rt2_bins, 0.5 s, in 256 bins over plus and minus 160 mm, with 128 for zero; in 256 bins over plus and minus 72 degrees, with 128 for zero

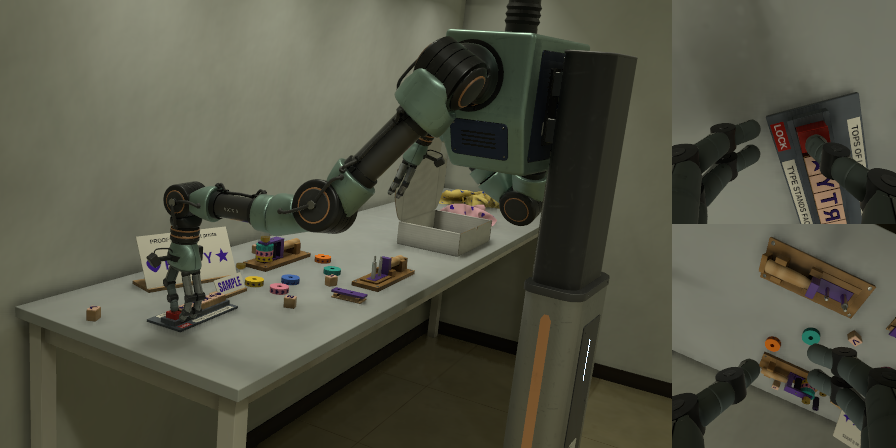R 460 -301 1021, 41 -7 -91, -44 86 -27, 38, tips 0 -28 146, 12 27 147, -12 27 147. L 568 358 807, 2 0 -100, 98 -21 2, 37, tips 0 26 146, 12 -27 146, -12 -27 147. Base. Camera -507 1377 1346, 55 -80 -22, -81 -58 8

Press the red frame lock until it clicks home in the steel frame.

0 129 129 128 128 128 128 177 128 128 128 128 128 128 128 128 128 128 128 154 128 128 128 161 128 127 126 128 125 128 128 125 128 128 128 128
